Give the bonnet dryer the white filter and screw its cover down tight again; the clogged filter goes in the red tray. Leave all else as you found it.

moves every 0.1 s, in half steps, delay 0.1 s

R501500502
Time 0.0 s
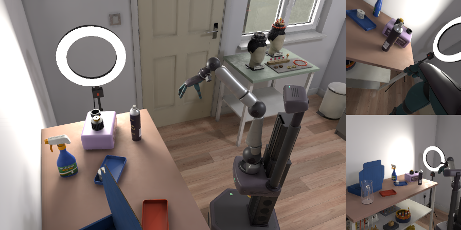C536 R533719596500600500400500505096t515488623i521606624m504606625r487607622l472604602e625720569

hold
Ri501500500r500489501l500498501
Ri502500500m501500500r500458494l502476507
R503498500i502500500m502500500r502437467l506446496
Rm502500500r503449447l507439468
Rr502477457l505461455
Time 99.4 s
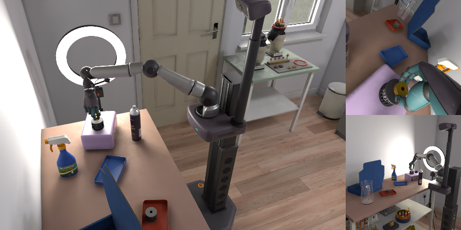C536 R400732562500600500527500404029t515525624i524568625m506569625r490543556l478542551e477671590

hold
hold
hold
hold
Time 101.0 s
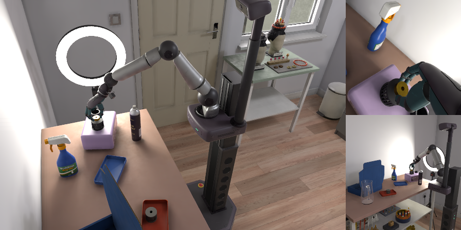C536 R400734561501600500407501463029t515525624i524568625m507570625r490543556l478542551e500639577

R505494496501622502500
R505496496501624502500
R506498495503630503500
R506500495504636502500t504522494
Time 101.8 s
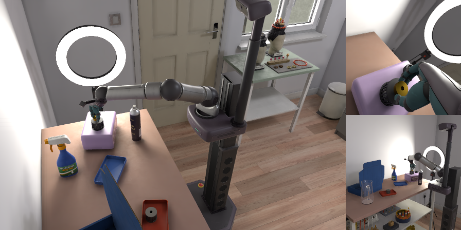C536 R400734561500600499448501585029t517525624i524569625m507569625r490543556l478542551e504663523

R504502499502636499500
R502502499502620499500
R502502499500590497500
hold
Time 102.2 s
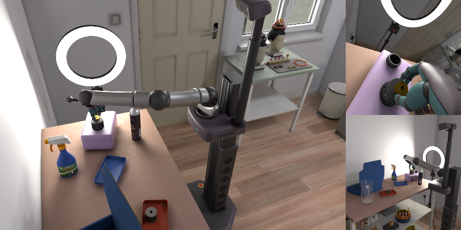C536 R400734561499600501522500598029t516525624i524569625m507569625r490543556l478542551e486684532

R502502499499524498500
Rt501522493m499488496
hold
hold
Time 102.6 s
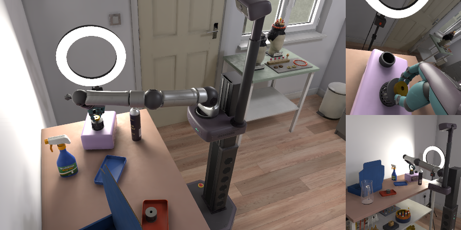C536 R400734561500600501532499595029t516525624i524569625m506569625r490543556l478542551e482686537

Rt502520494
R504500499t501510498i499494499m500494499
R504500499500494500500t500499500i500501500m501500500
R504498499500488500500t500498500i500502500m500502500
R504500499500480500500t500496500i500504500m500504500
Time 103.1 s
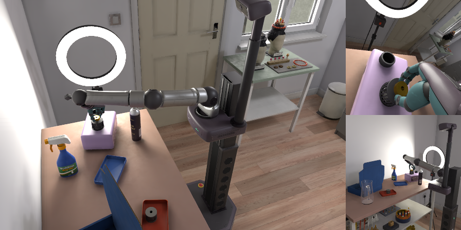C536 R400734561500600501532499595031t516524624i524569626m506570625r490543556l478542551e482686537

R504498499497464500500t499491500i500509500m500509500r500498502l500499502
R505498503498444501500i499509500m500510500r500499504l500499503
R505496503498416501500t499495500i500506500m500504500r500497505l501498506e578448422
R507496505500390500500i500501500r500499506l500500504
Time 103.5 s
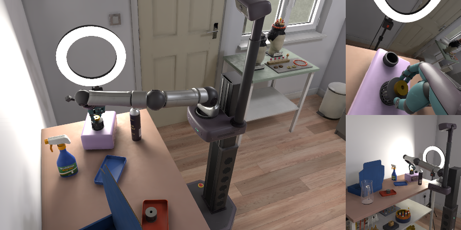C536 R400735561500600500516500599047t515516624i524578626m506579625r490542558l478541552e487682531

R505496503501374502500i500499500r500500504l500500502
R505494503501364502500r500500504l500500502
R503494503501362502500r500500502
R501492502501362502500r500500502
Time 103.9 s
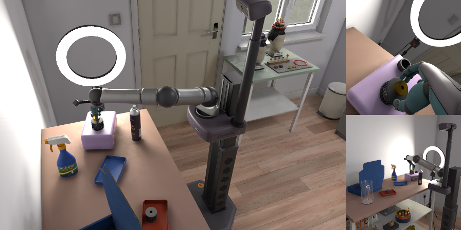C536 R400734561501600499457501590049t515515624i524579626m506579625r490541564l478540556e501670522

R498492501501364502500r500500501l500500501
R498492501500366503500l500500501
R498492504501370504500
R498490504500374506500
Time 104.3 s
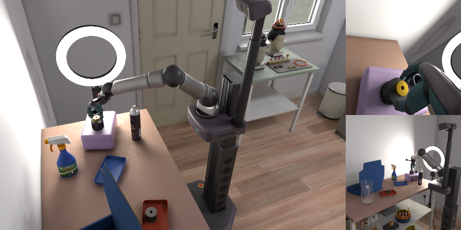C536 R401734561503600500408503539049t515515624i524579626m506579625r490540566l478540558e506648537

R498488504500376506500l501499501e471456706
R500488503497376505500e465490690
R501490504497372505500
R501494504495366504500
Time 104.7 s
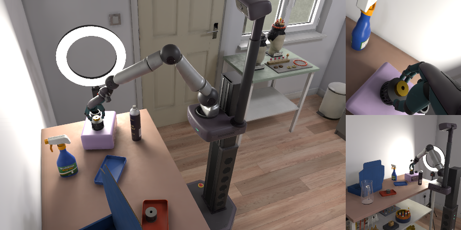C536 R401735561502600501404502473049t515515624i524579626m506579625r490540566l479539559e502639568

R502496506495362504500
R502496506496362501500
R502498506496362501500
R501498504497364500500
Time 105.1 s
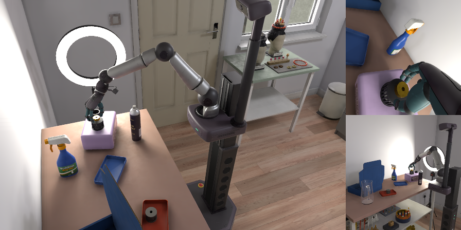C536 R401734561500600501445501416049t515515624i524579626m506579625r490540566l479539559e493647587

R501498504497374500500
R503498503497390500500
R503498503499424498500
R504498502499456498500
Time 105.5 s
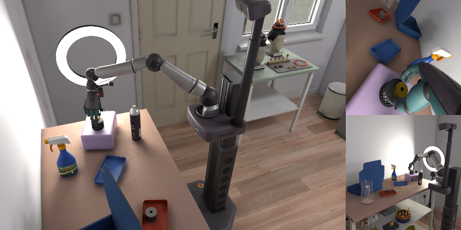C536 R400734561499600500511500401049t515515624i524579626m506579625r490540566l479539559e480665591

hold
hold
hold
hold
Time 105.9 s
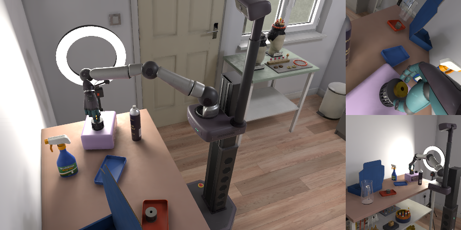C536 R400734561500600500530500405049t515515624i524579626m506579625r490540566l479539559e476673589

R503500500500502500500t500505500i500495500m500495500
R504500499500504500500
R504500499500506500500t500505500i500494500m500495500
R503500500500508500500t500504500i500494500m500495500
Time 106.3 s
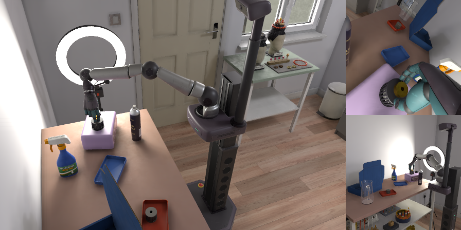C536 R400734561500600500529500404042t515518624i524575626m506575625r490540566l479539559e476673589

R503498500500510500500t500504500i500494500m500495500
R503498500500512500500t500504500i500494500m500495500
R504498502500522500500t500504500i500494500m500495500
R504498502500538500500t500504499i500497499m500498499
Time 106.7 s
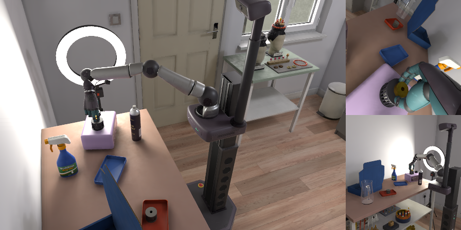C536 R400734561500600500525500403033t515522625i524569626m506570626r490540566l479539559e477671590

R504498505501570502500t501514497i499494498m500494498r500500498l500500498e549414511
R504498505501600502500t503523494i498490497m500490496r500500497
R504496505501624502500t504524493i498488497m500488496l501500497
R503496503500636500500t503524493i498487496m499487495r500500497
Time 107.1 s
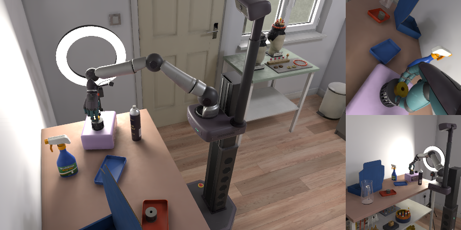C536 R400735561500600500495500400030t514524624i524568625m506569625r490540564l479539558e483660591

R503494503500640500500r500500497l501501497
R501492502501642502500r500500497
R501492502501638502500t504523493r500500497l500500498
R500490500501634502500r500500497l500500498e556456347
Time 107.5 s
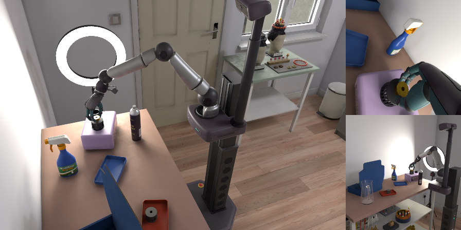C536 R400735561502600500430501429029t514525624i524567625m505569625r490540561l479540555e496644585

R500490500500628503500e547484321
R502490499503622503500
R502492499503622503500i498486496r499501498l500501499
R503492497504626502500
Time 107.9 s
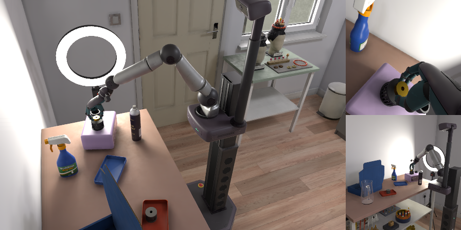C536 R400735561502600499400502491029t515525624i524568625m505569625r491540558l479540553e504639561

R504494499504632502500
R506496498504636502500t501523493r500502499l500501499
R507498499504640502500
R507498499506642500500
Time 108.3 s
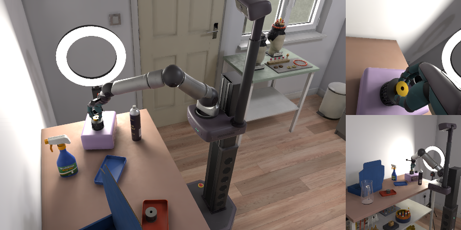C536 R400735561501600498418502557029t516525624i524568625m505569625r490541557l478541552e506654530

R507498502504642499500
R507498502503642497500
R506498500502630499500
R504498502502614499500
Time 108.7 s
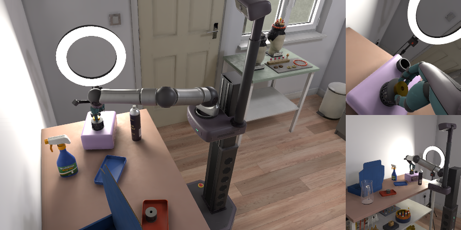C536 R400735561500600499479501598029t516525624i525568625m505569625r490542556l478542551e497674523

R506498500502580499500
R506498500500546497500
hold
hold
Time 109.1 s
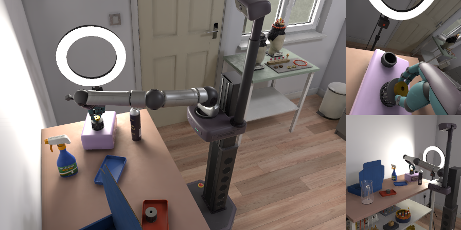C536 R400735561500600501529500596029t515525624i524568625m505569625r490542556l478542551e484684535

hold
R506498500
Rt501520495i498488497m501490497
R506498500500498500500t500508498i499495499m500496499
R506500500500496500500t500499500i500501500m500501500
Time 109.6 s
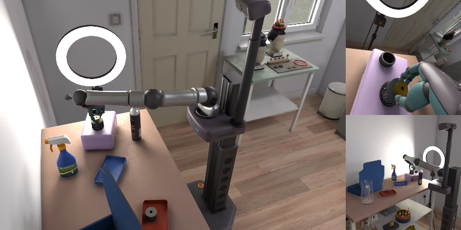C536 R400735561500600500532500595029t516524624i525568625m506569625r490542556l478542551e483685536

R506500500500490500500t500498500i500503500m499503500
R506500500500484500500t500496500i500505500m500505500
R506498500500468500500t499491500i499510500m500509500r500500503l500500502e533486459
R504498502500448500500t499492500m500507500r500499504l500499503
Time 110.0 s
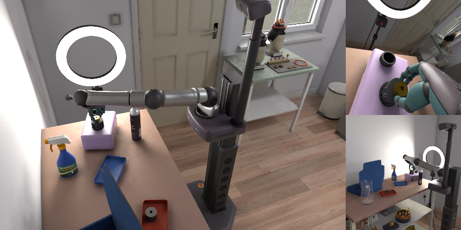C536 R400735561500600500529500596035t516522624i525571626m505572625r490542556l478542551e484684535

R504498502498420501500t499496500i499505500m501504500r500497504l501497504
R504498502498394501500r500499505l501498505
R504496502500376500500r500499505l500500503e595416442
R504496502501366502500r500500504l500500503
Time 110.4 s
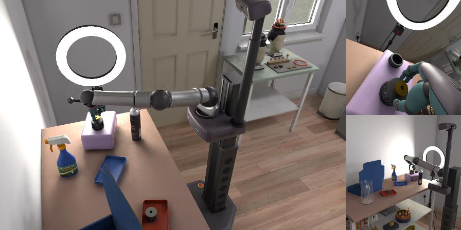C536 R400735561500600499494501600049t515515624i524579626m506578625r490540561l479539556e493678525

R501494502501364502500
R500492500501362502500r500500502
R498492501501364502500r500500501l501500501
R500492503500366503500
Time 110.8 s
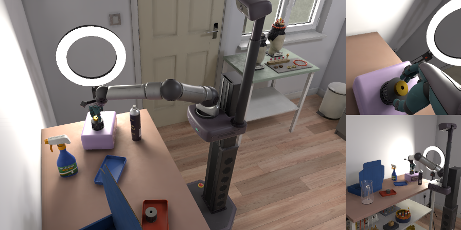C536 R400734561501600499430502571049t515515624i524579626m507578625r490540565l478539558e505661525

R500492503500370503500
R500490503498374504500
R500490503500376506500
R500490503497376505500
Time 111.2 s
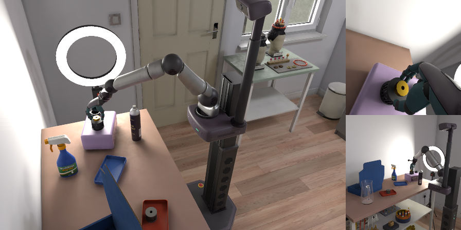C536 R401735561503600500400503509049t515515624i524579626m507578625r490540566l479539559e505642551

R500490503497372505500e458512675
R501492504495368504500e449540646
R501494504495364504500e436564616
R502498506494362502500
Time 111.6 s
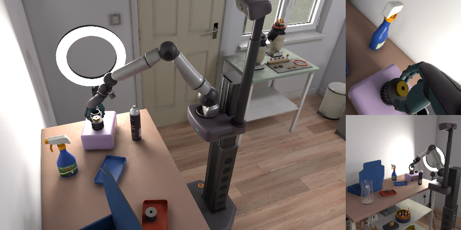C536 R401735561502600502416502445049t515515624i524579626m507578625r490540566l479539559e499641579

R501498504496360501500
R504498505496362501500
R503498503497370500500
R504498502497386500500
